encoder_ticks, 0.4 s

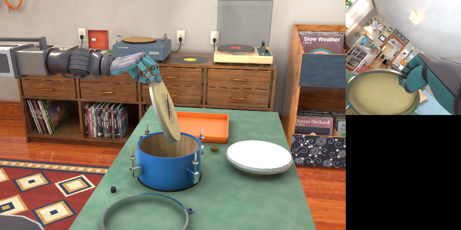R joints 35 92 84 62 -15 -62, 727 -387 307, 70 -27 -66, 62 -25 75, 0, tips 15 41 119, 21 55 121, 5 55 123, -12 59 118, -28 53 107. Torso joints 609. Base. Camera 504 -1436 592, 24 91 -35, 97 -25 0
2441,3100,84,2753,1877,1345,0,15,41,119,21,55,121,5,55,123,-12,59,118,-28,53,107,609,0,0,2048

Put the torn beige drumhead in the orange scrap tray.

2394,3118,96,2860,1851,1256,0,17,51,115,20,47,118,5,50,121,-12,59,118,-28,53,107,609,0,0,2048
